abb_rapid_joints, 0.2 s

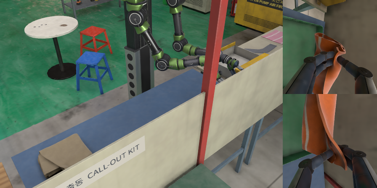R joints -24 22 85 -4 -100 30, 667 -21 236, 73 -8 -67, 67 -7 74, 0, tips 0 0 140, 12 16 145, -12 17 144. L joints 3 3 93 57 -14 127, 692 202 236, 72 -16 -67, 67 -6 74, 4, tips 0 25 144, 12 4 143, -12 3 144. Torso joints 768. Base. Camera 1268 -1513 1367, -54 59 -60, 76 65 -4
T_ROB_R: MoveAbsJ [-24.5,21.9,85.0,-4.2,-100.3,29.7], vmax, fine, tool0;
T_ROB_R: g_MoveTo 0.0;
T_ROB_R: Set_thumb [0.0,-0.4,140.1];
T_ROB_R: Set_index [11.5,15.9,145.4];
T_ROB_R: Set_middle [-11.5,17.4,144.5];
T_ROB_L: MoveAbsJ [2.9,2.8,93.1,57.0,-14.4,127.1], vmax, fine, tool0;
T_ROB_L: g_MoveTo 4.3;
T_ROB_L: Set_thumb [0.0,24.7,143.6];
T_ROB_L: Set_index [11.5,3.6,143.1];
T_ROB_L: Set_middle [-11.5,3.0,143.8];
Set_torso [767.8];
Set_base [0.0,0.0,0.0];

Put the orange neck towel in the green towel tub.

T_ROB_R: MoveAbsJ [-22.0,26.0,76.0,-1.9,-97.9,26.9], vmax, fine, tool0;
T_ROB_R: Set_thumb [0.0,20.3,126.1];
T_ROB_R: Set_index [11.5,-6.7,135.1];
T_ROB_R: Set_middle [-11.5,-1.6,137.0];
T_ROB_L: MoveAbsJ [1.7,6.4,87.0,50.2,-13.6,133.2], vmax, fine, tool0;
T_ROB_L: g_MoveTo 0.0;
T_ROB_L: Set_thumb [0.0,-4.9,130.0];
T_ROB_L: Set_index [11.5,21.5,131.7];
T_ROB_L: Set_middle [-11.5,23.1,131.2];
